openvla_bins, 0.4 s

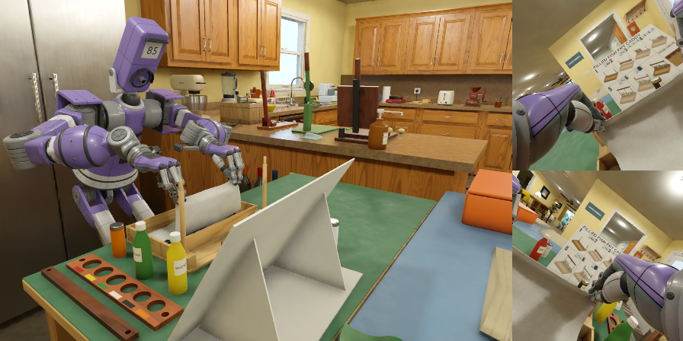R -189 68 823, 39 92 -7, 69 -34 -64, 0, tips 14 41 126, 25 49 125, 7 51 127, -10 43 56. L -60 30 986, 39 92 -7, -69 34 64, 0, tips 15 -41 126, 24 -50 125, 8 -49 127, -10 -43 56. Base. Camera 424, 1 -97 -26

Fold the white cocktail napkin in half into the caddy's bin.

132 138 127 128 128 128 0 128 128 128 128 128 128 128 128 128 128 128 128 132 138 127 128 128 128 0 128 128 128 128 128 128 128 128 128 128 128 128 128 128 128
